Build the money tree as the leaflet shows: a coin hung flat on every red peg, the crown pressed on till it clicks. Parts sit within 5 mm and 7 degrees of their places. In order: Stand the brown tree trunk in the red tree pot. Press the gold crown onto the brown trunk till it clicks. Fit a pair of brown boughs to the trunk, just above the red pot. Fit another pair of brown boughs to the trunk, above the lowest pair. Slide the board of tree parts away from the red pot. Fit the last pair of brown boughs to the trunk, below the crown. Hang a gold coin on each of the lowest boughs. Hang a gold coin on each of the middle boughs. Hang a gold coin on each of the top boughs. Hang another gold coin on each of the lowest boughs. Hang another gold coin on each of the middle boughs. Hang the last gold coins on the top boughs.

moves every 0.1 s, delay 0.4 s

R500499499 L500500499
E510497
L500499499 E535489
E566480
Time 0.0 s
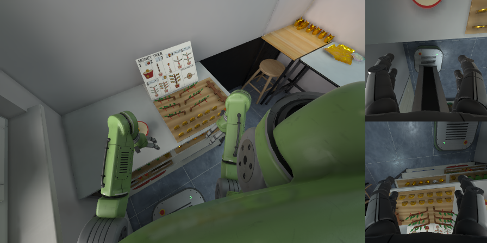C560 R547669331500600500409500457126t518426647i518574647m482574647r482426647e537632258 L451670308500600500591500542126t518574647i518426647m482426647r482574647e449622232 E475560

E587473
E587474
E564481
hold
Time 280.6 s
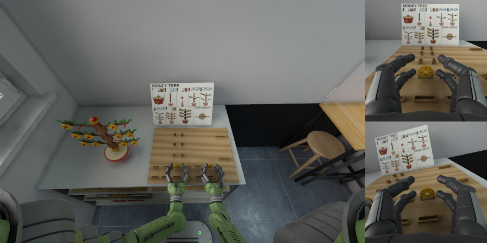C552 R538708329498509600598517500045t518469647i518531647m482530647r482470647e557645218 L490709329499509600600502500046t518531647i518469646m482469647r482531646e443649240 E500552

hold
hold
hold
hold
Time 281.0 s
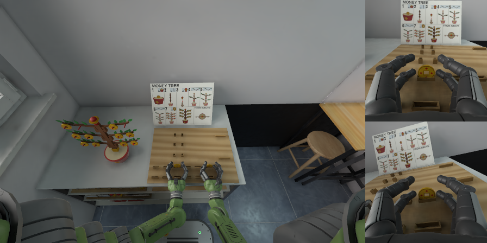C552 R538711333498508600598517500045t518469647i518531647m482530647r482470647e554647223 L490712333499509600600501501046t518531647i518469646m482469647r482531646e448649242 E500552

Rt500503500i500497500m500497500r500503500 Lt500497500i500502500m500503500r500497500
Rt500505500i500495500m500495500r500505500 Lt500495500i500504500m500505500r500495500
Rt500501500i500498500m500498500r500502500 Lt500495500i500504500m500505500
Rt500509497i500486496m500486496r500514496 Lt500499500i500501500m500501500r500499500
Rt500518494i500474491m500474491r500526491 Lt500494498i500510498m500511497r500490497
Rt500522492i500470487m500469487r500532487 Lt500487496i500520494m500521493r500479493
R500499500t500494503i500510504m500500501r500500501 L500499500t500482494i500525491m500527490r500473490
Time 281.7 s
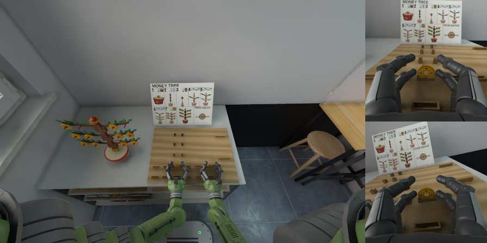C552 R538711333498509600598517500040t518472647i518528647m482528647r482472647e554647223 L490712333499509600600501501041t518528647i518471646m482472647r482528646e448649242 E500552

R500494500i500520508 L500494500t500505502i500494503m500500501r500499501
R499487499i500520507 L500487499
R499479497t500495501 L499479498500501501500
R498472497501502502500r500502499 L498472497501501502500i500493501
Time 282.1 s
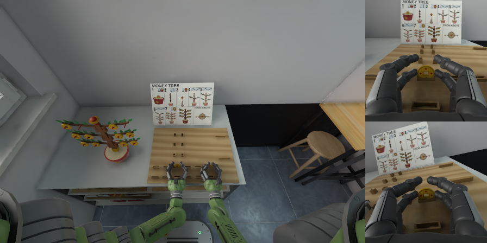C552 R538711333498509600598517500000t518489641i518505639m482525646r482475646e554647223 L490712333499509600600501501023t518520645i518481644m482475646r482526646e448649242 E500552

R495463501503505505500m500497499r500503499 L494464500502501506500m500503499
R491455506504507508500 L490457504503501509500r500497500
R490456507503509509500 L488457506503502509500
R491462506501510508500m500497499r500503499 L489462506503502508500m500503499r500496499
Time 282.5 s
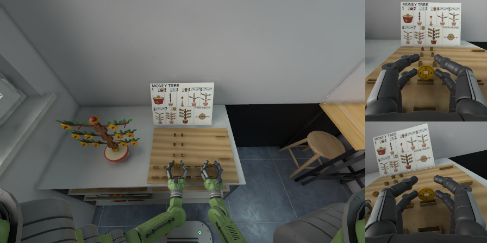C552 R538706333498509600598517500033t518476647i518524647m482527647r482473647e555645219 L490707333500509600600502500031t518524646i518478647m482473647r482527647e444649239 E500552

R493473504500508505500m500496499 L492472504503501507500
R495483503499506503500r500504499 L495482503502500505500m500504499r500496499
R498491501 L498491501r500496499
R499497500500501501500m500496499
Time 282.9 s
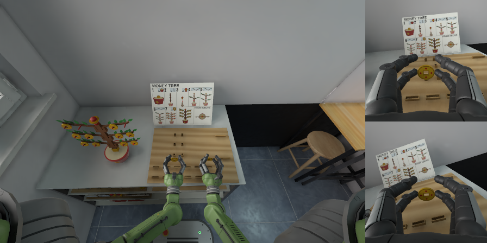C552 R535689335507505600596527492034t518475647i518525647m482527647r482473647e563643216 L487690334501507600599512498034t518525647i518475647m482473647r482527647e434646232 E500552

Rm500495499r500505499 Lm500505499r500495499
R500500500
Lr500495498
B499505500
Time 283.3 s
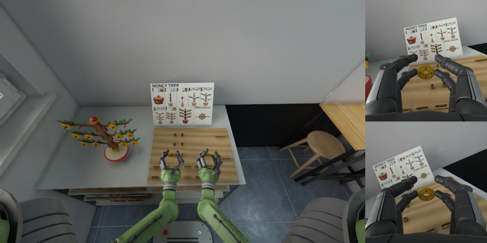C552 R533681336515507599593532483034t518475647i518525647m482526647r482474647e566643219 L485681336501505600598520498034t518525647i518475647m482473647r482526647e432645228 E500552

Rm500495499 Lm500506499 B498514500
Rr500506499 Lr500495499 B496525500
Rm500494499 B495534500
Lm500506499r500494499 B494543500
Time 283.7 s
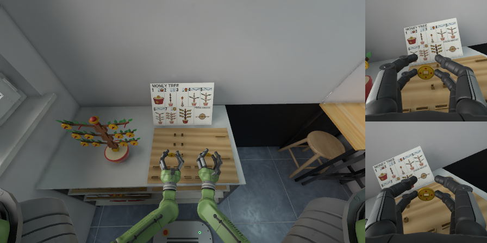C552 R533681336515507599593533483034t518475647i518525647m482526647r482474647e566643219 L485681336501505600598520498034t518525647i518475647m482473647r482526647e432645228 E500552

Rr500506499 Lm500507499 B493550501
B491556501
B491560500
Rm500493499r500507499 Lm500507498r500493499 B491562500
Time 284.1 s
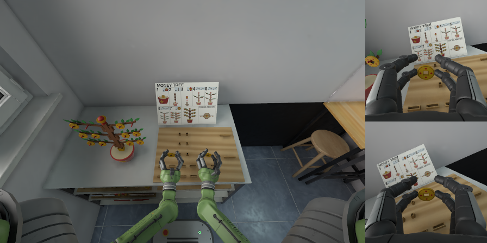C552 R532681336515507599593533483034t518475647i518525647m482526647r482474647e564643219 L483681336501505600598520498034t518525647i518475647m482474647r482526646e429645227 E500552

B490563501
B490563501
Rr500507498 Lr500492498 B491560500
Lm500507498 B492556500
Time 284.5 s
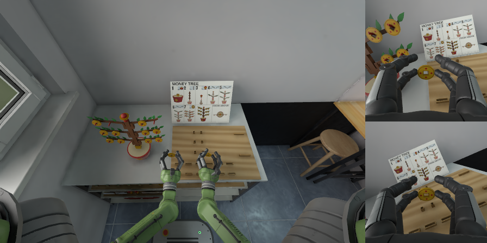C552 R533681336515507599593533483034t518475647i518525647m482526647r482474647e566643219 L485681336501505600598520498034t518525647i518475647m482474647r482526647e431645228 E500552

B492551500
Rm500492498r500507498 Lr500492498 B493544500
Lr500491498 B495535500
B496525501
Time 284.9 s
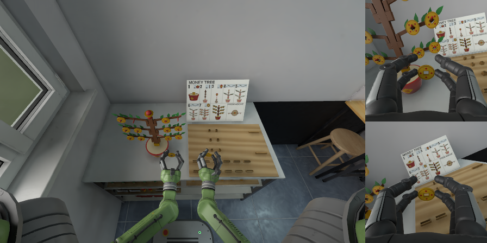C552 R534680336515507599593533483034t518475647i518525647m482526647r482474647e567643219 L485681336501505600598519498034t518525647i518475647m482474647r482527647e432645228 E500552

B498516501
Rr500508498 Lm500508498r500491498
Rm500491498
hold
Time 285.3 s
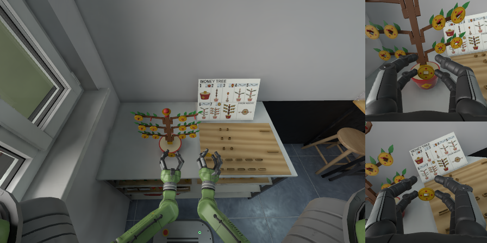C552 R534680336516507599593533483034t518475647i518525647m482526647r482474647e569643220 L486681336501504600598519498034t518525647i518475647m482474647r482526647e435645229 E500552

Rm500491497
Lr500490498
hold
Lm500509498
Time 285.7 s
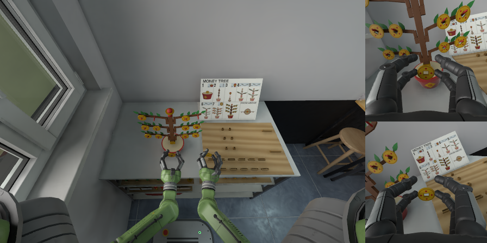C552 R534681336516507599593533483034t518475647i518525647m482526647r482474647e566643219 L485681336501505600598519498034t518525647i518475647m482474647r482526647e432645228 E500552

Lr500490497
Rr500509497
hold
hold
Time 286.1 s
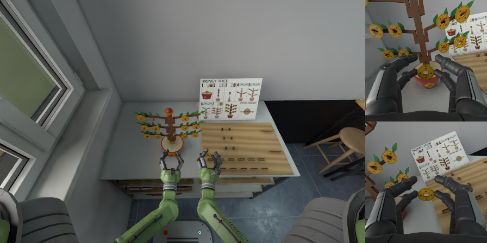C552 R533681336515507599593533483034t518475647i518525647m482525646r482474647e566643219 L485681336501505600598520498034t518525647i518475647m482474647r482526647e432645228 E500552

Rm500491498 Lm500510497
R499498500r500509498 L499498500
R497492501501499502500 L497492501501500503500
R495484503501499505500 L494485503502501506500m500510497
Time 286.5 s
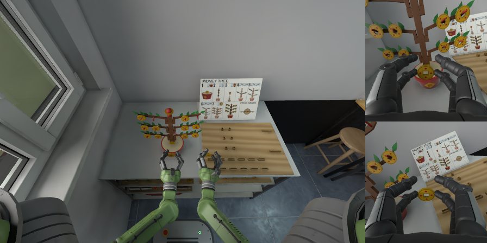C552 R533681336515507599593533483034t518475647i518525647m482526646r482474646e566643219 L485681336501505600598520498034t518525647i518475647m482474647r482525647e432645228 E500552

R493473506502498508500m500490498r500510498 L490474505502501509500m500511497
R490463508503496511500 L486465506503501512500
R488453510504495514500 L482455508505502515500
R485446511504495516500 L479448510506502518500
